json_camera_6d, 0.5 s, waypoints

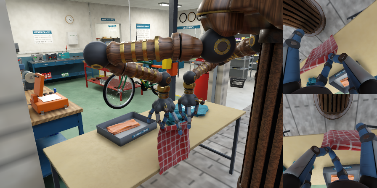R 310 165 1275, 2 95 30, -99 -2 14, 0, tips 0 -9 178, 116 0 177, -2 9 179, -116 0 177. L 129 189 1114, 3 95 30, -69 23 -68, 0, tips 0 5 178, 116 0 177, -11 -4 181, -115 0 177. Base. Camera 789, -3 -96 -29
{"right": {"position": [0.310, 0.165, 1.275], "rotation": [-0.144, 0.296, -0.944, -0.989, -0.022, 0.144], "gripper": 0.000, "thumb": [0.000, -0.009, 0.178], "index": [0.116, 0.000, 0.177], "middle": [-0.002, 0.009, 0.179], "ring": [-0.116, 0.000, 0.177]}, "left": {"position": [0.129, 0.189, 1.114], "rotation": [0.722, 0.189, -0.665, -0.691, 0.234, -0.684], "gripper": 0.000, "thumb": [0.000, 0.005, 0.178], "index": [0.116, 0.000, 0.177], "middle": [-0.011, -0.004, 0.181], "ring": [-0.115, 0.000, 0.177]}, "base": [0.000, 0.000, 0.000]}

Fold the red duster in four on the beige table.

{"right": {"position": [0.272, 0.098, 1.296], "rotation": [-0.145, 0.295, -0.944, -0.989, -0.017, 0.147], "gripper": 0.000, "thumb": [0.000, 0.019, 0.157], "index": [0.116, 0.000, 0.177], "middle": [0.000, -0.032, 0.144], "ring": [-0.116, 0.000, 0.177]}, "left": {"position": [0.091, 0.120, 1.137], "rotation": [0.721, 0.185, -0.667, -0.692, 0.232, -0.684], "gripper": 0.000, "thumb": [0.000, -0.023, 0.156], "index": [0.116, 0.000, 0.177], "middle": [0.000, 0.042, 0.143], "ring": [-0.115, 0.000, 0.177]}, "base": [0.000, 0.000, 0.000]}
